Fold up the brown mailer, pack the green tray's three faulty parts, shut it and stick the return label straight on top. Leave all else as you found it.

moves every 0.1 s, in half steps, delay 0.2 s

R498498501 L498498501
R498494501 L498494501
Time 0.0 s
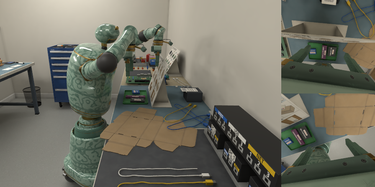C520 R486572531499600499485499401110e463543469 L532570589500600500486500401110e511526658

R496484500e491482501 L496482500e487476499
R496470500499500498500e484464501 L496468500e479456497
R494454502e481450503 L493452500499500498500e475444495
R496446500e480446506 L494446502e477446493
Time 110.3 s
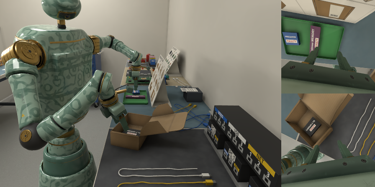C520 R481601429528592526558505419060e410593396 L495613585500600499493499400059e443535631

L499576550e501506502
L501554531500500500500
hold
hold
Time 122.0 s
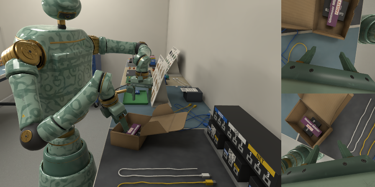C520 R481601428528592526558506419060e410593396 L504602506500600500406500534077e500540582

L491508612503488501500
L489510612501486502500
L488510615500486500500
L487510613502486499500
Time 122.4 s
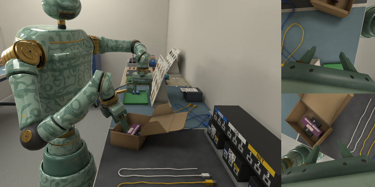C520 R481601428528592526558506419060e410593396 L504603529500600499404500527077e488540604

L485510614503486501500
L488512610501488502500
L490512614500488500500
L490512614502486499500
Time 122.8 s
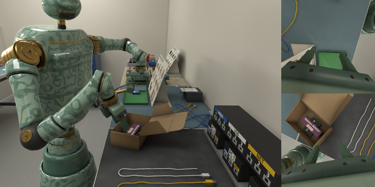C520 R481601428528592526558506419060e410593396 L502605554500600500401500517077e469537621

L487510613502486499500
L488510610500486500500
L489512609501486502500
L490512611501488502500e431484515
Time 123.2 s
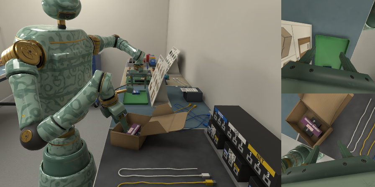C520 R481601429528592526558506419060e410593396 L499608578500600500400500507077e448532630

L490512611500488500500e435490511
L489514609500486500500e445494507
L491528601502488499500
L495542589502492499500
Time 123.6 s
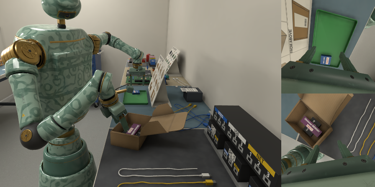C520 R481601429528592526558505419060e410593396 L497611602499600499400499498077e435529632

L498568570500496500500
L501580557
L501556531
L501520509502500499500
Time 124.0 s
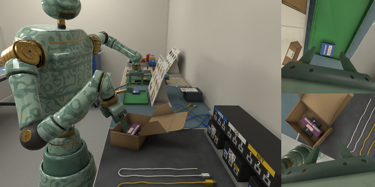C520 R481601428528592526558505419060e410593396 L495622619499600499400499493077e435530632

hold
L499498498
hold
hold
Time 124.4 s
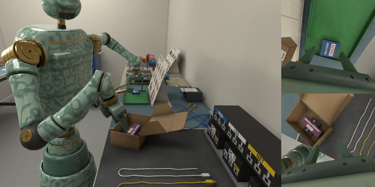C520 R481601428528592526558505419060e410593396 L496627622500600500400500493077e436530632

hold
L496504500500498500500
L492512503
L495520503500498500500
L498526501
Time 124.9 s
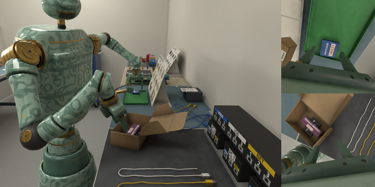C520 R481601428528592526558505419060e410593396 L495628622500600500400500492077e436531632

L500524500
L499518498
L499508498
L500502500
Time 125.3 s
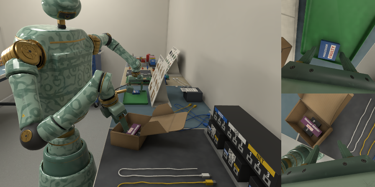C520 R481601429528592526558505419060e410593396 L495633623499600500400499491077e439531632

hold
hold
L500500500500500500494
hold
L498498501500500500494
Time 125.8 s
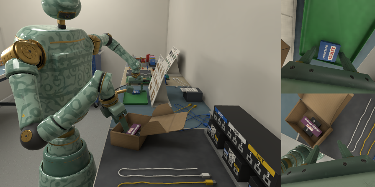C520 R481601429528592526558505419060e410593396 L495634623500600500400500491077e440532632

hold
L499498498500500500494
L499500498
L500500500502500499494
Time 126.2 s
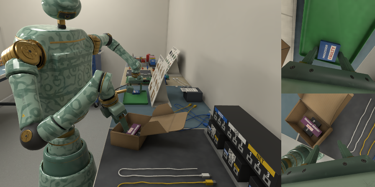C520 R481601428528592526558505419060e410593396 L494634623500600500400500491061e439531632

Le494506502
L500500500500500500494
hold
hold
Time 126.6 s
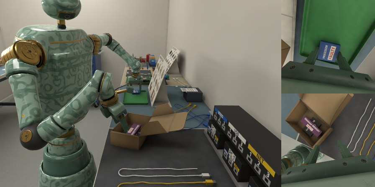C520 R481601428528592526558505419060e410593397 L495633623500600501400500491057e439532632

hold
L500496500
L498478501
L499456498
L499434491
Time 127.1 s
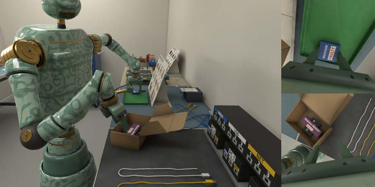C520 R481601429528592526558505419060e410593397 L495633623500600500400500491057e438532632

L500422478
L502434451500500500500
L506456425e504496500
L511472405e527506497
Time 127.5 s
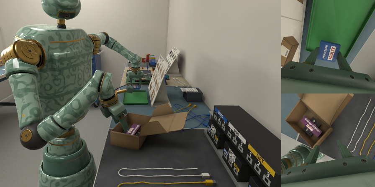C520 R481601429528592526558505419060e410593397 L495619619500600500400500491057e432528632

L511482395e540512496
L510486394
L509484392
L507484393
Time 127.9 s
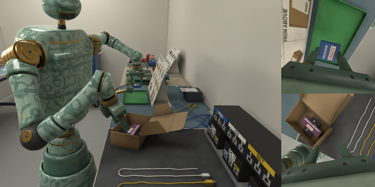C520 R481601429528592526558505419060e410593396 L497614599500600500400500491057e440530631

L510484394
L510486394
L510486394
L509484392
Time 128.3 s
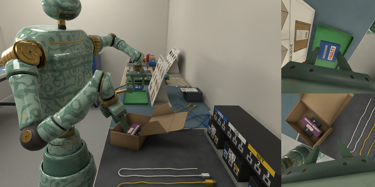C520 R481601429528592526558505419060e410593396 L500610576500600500400500491057e456534627

L511484391e593518445
L510484394
L511484395500500500500
L510486394
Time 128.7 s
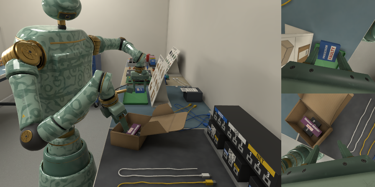C520 R481601428528592526558505419060e410593396 L502607553500600500400500491057e475538616

L512484393
L509484392
L507484393
L504488395498506501500
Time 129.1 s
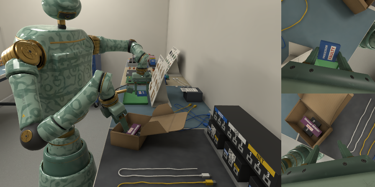C520 R481601428528592526558505419060e410593396 L505604530500600501400500491057e492540598

L499494394498512501500
L488504396499522498500
L477510398499530498500
L470514401497534499500
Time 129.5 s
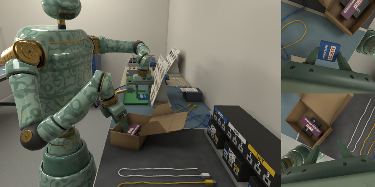C520 R481601428528592526558505419060e410593396 L505603507499600501400499497057e502541576

L467518400497536499500
L467520400499534498500
L467518400500530500500
L464520400498520501500
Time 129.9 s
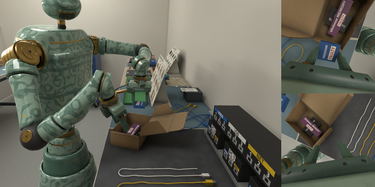C520 R481601428528592526558505419060e410593396 L499606485500600500402500521057e505545555

L468518409497510499500
L479512445497506499500
L493504481
L500500500
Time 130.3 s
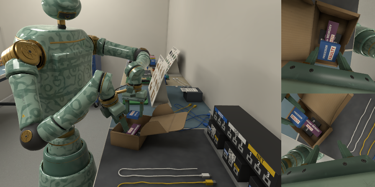C520 R481601428528592526558505419060e410593396 L492610465500600501406500534057e502547536

hold
hold
hold
hold
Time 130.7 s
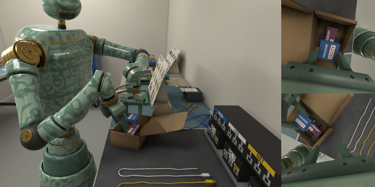C520 R481601428528592526558505419060e410593396 L492610464500600500406500534057e502548536

hold
L499500503
L499500503
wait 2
L500522500
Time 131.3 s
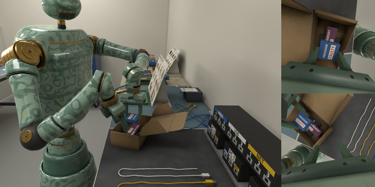C520 R481601428528592526558505419060e410593396 L492611464500600500406500534057e502548537

L500546500
L500558500
L501554502
L498544501
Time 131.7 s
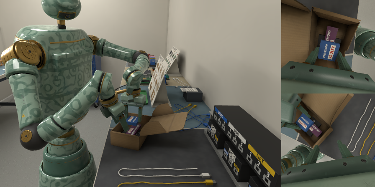C520 R481601428528592526558505419060e410593396 L492617464500600500406500534057e501553536

L498532501
L500520500
L500510500500498500517
hold
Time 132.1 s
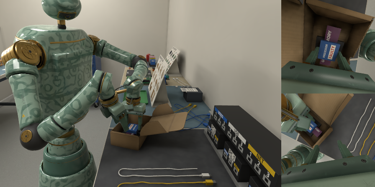C520 R481601428528592526558505419060e410593396 L492625465500600500406500535057e500558537

L500506500502500499500
hold
hold
hold
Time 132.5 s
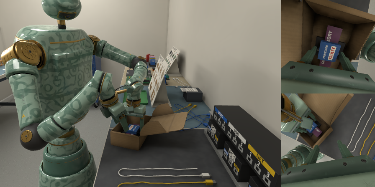C520 R481601428528592526558506419060e410593396 L492627465500600500406500534074e499558536

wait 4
L497498499
hold
hold
hold
